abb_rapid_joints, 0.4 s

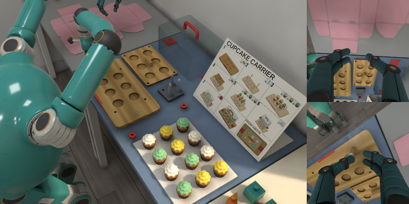R joints 149 15 -93 81 124 -76 30, 362 185 113, -2 1 -100, 50 87 0, 20, tips 0 -18 144, 12 20 147, -12 19 147. L joints 133 79 -92 66 -72 102 16, 575 399 201, -1 0 -100, 100 0 -1, 37, tips 0 28 146, 12 -26 147, -12 -26 147. Torso joints 380. Base. Camera 27 -941 1044, 35 59 -73, 86 -52 -1
T_ROB_R: MoveAbsJ [149.0,14.7,-92.5,80.5,124.4,-75.9,29.9], vmax, fine, tool0;
T_ROB_R: g_MoveTo 20.1;
T_ROB_R: Set_thumb [0.0,-17.6,143.7];
T_ROB_R: Set_index [11.5,19.9,146.5];
T_ROB_R: Set_middle [-11.5,19.4,146.7];
T_ROB_L: MoveAbsJ [133.4,78.7,-92.3,66.4,-72.0,102.1,16.3], vmax, fine, tool0;
T_ROB_L: g_MoveTo 36.8;
T_ROB_L: Set_thumb [0.0,27.7,145.7];
T_ROB_L: Set_index [11.5,-26.2,146.7];
T_ROB_L: Set_middle [-11.5,-26.2,146.7];
Set_torso [380.4];
Set_base [0.0,0.0,0.0];

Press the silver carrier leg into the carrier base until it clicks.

T_ROB_R: MoveAbsJ [149.3,21.5,-92.2,82.5,124.9,-78.5,26.1], vmax, fine, tool0;
T_ROB_R: g_MoveTo 30.8;
T_ROB_R: Set_thumb [0.0,-24.4,146.5];
T_ROB_R: Set_index [11.5,22.5,146.5];
T_ROB_R: Set_middle [-11.5,21.9,146.7];
T_ROB_L: MoveAbsJ [133.4,78.6,-92.3,66.2,-72.0,102.1,16.3], vmax, fine, tool0;
T_ROB_L: Set_thumb [0.0,27.6,145.9];
T_ROB_L: Set_index [11.5,-25.9,147.0];
T_ROB_L: Set_middle [-11.5,-25.9,147.0];
